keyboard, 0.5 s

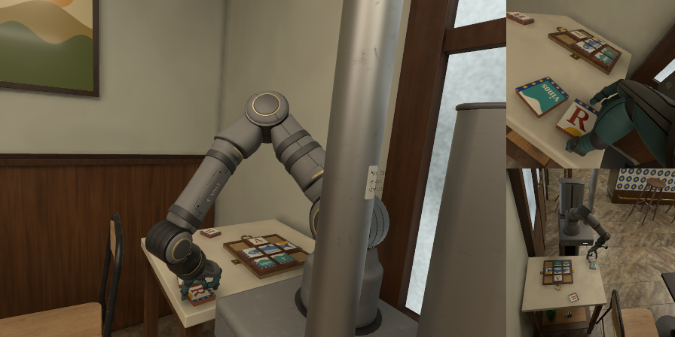R -91 388 605, -20 93 29, 81 -1 58, 44, tips 12 1 104, 13 78 105, 6 36 62. Base. Camera 405, 1 15 99, 100 -8 0

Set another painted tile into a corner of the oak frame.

> f1 w1 x8 thumb 0 6 0 index 0 -5 0
